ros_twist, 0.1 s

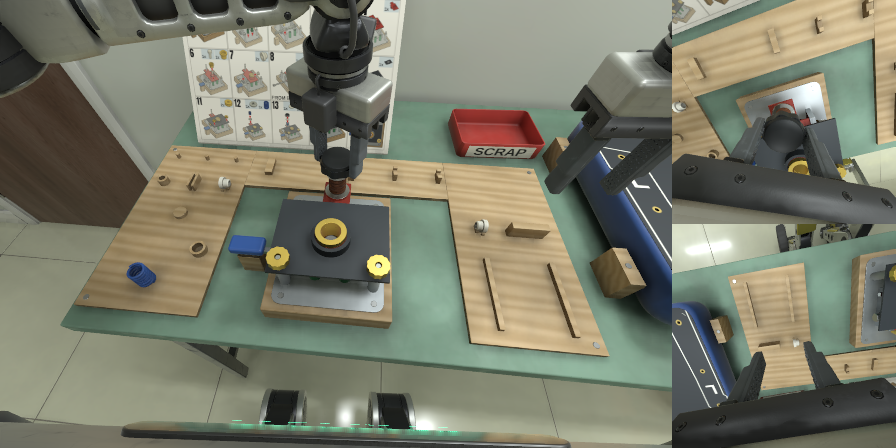R 338 -259 200, 0 0 -100, 0 100 0, 50. L 423 8 145, -1 -1 -100, -56 -83 1, 49. Base. Head 2 55. Camera 112 2 432, 57 2 -82, 3 -100 0

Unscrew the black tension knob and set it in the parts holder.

right_twist: {linear: {x: 0.000, y: 0.000, z: 0.000}, angular: {x: 0.00, y: 0.00, z: 0.00}}
right_gripper: {position: 0.050}
left_twist: {linear: {x: 0.000, y: 0.000, z: 0.000}, angular: {x: 0.02, y: 0.00, z: 2.02}}
left_gripper: {position: 0.040}
cmd_vel: {linear: {x: 0.000, y: 0.000}, angular: {z: 0.00}}
head: {pan: 0.00, tilt: 0.00}
